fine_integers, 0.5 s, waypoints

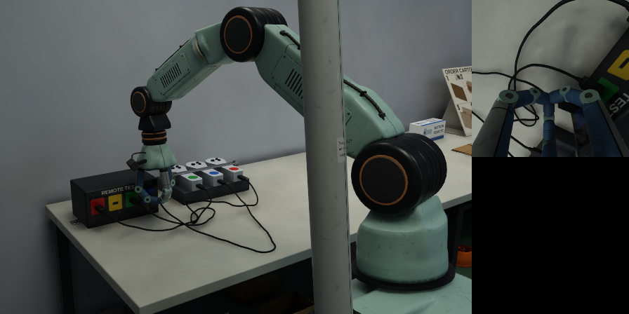R 544 145 50, -12 1 -99, 99 -4 -12, 0, tips 0 -6 132, 7 1 133, -6 1 133. Base. Camera -528 681 525, 78 -56 -29, -58 -82 1
54433,14459,5014,-22040,-21113,1255,0,0,-649,13203,663,100,13292,-648,113,13312,0,0,0

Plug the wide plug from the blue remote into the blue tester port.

54728,14623,5096,-22319,-21325,1375,3076,0,1516,11055,-2298,-1375,9469,2388,-1307,9469,-4,7,0
